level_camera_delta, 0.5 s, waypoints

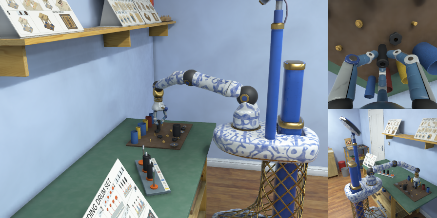R -56 702 2091, -2 100 2, -100 -2 -9, 22, tips 0 -19 147, 17 10 147, -16 10 147. Base. Camera 772, -1 28 96, 100 3 0

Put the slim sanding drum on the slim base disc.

R500491500500500500482t500515493i481489490m517490490
